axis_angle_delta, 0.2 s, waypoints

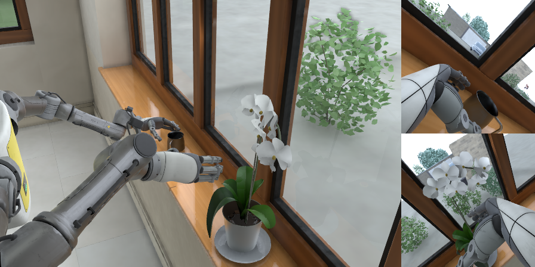R 535 -294 1082, 54 71 -46, 76 -64 -9, 104, tips 9 -10 133, 25 112 135, 7 113 135, -11 113 131. L 705 403 734, 30 -92 -24, -95 -31 0, 86, tips 10 0 134, 25 -102 135, 7 -103 135, -11 -103 131. Camera 231 -1024 1617, 35 79 -51, 91 -41 0

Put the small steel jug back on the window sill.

right position: 0.0 0.0 0.0
left position: -1.4 4.1 2.1; rotation: -0.57 -0.16 -0.80 0.2; thumb: 0.0 0.0 0.0; index: 0.0 0.0 0.0; middle: 0.0 0.0 0.0; ring: 0.0 0.0 0.0
